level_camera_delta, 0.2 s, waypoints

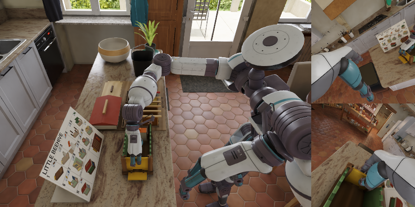R -79 901 583, 1 100 -4, -1 -4 -100, 13, tips 21 40 154, 31 72 156, 5 74 154. L 153 494 248, 0 100 0, 99 0 14, 119, tips 21 14 152, 30 -130 154, 6 -130 154. Base. Camera 1986, 1 66 75, 100 -2 0

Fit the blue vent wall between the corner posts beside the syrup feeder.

R500486500500500500513t500494500i499509499m500506500 L500500500 B500500500
